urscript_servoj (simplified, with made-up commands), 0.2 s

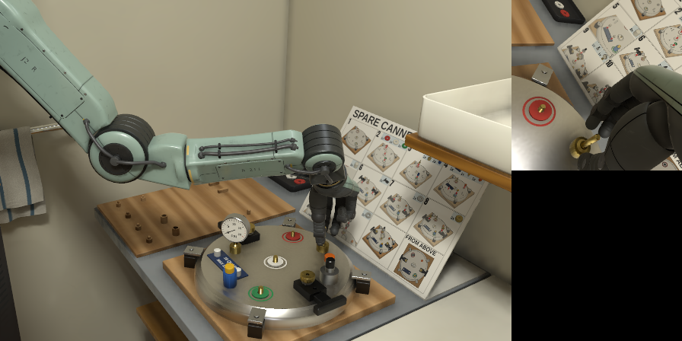R joints 84 33 66 33 -83 -66, 269 -610 102, 0 0 -100, 95 -30 0, 31, tips 20 31 149, 30 81 150, 8 82 150, -13 48 80. Torso joints 725. Base. Camera -766 -605 696, 90 13 -41, 15 -99 3
servoj([1.4585, 0.5741, 1.1440, 0.5845, -1.4485, -1.1433])
rq_move(186)
set_thumb([0.020, 0.031, 0.149])
set_index([0.030, 0.081, 0.150])
set_middle([0.008, 0.082, 0.150])
set_ring([-0.013, 0.048, 0.080])
set_torso([0.725])
set_base([0.000, 0.000, 0.0000])

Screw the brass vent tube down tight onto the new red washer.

servoj([1.4583, 0.5722, 1.0968, 0.5883, -1.4050, -1.1713])
rq_move(184)
set_base([0.000, 0.000, -0.0005])
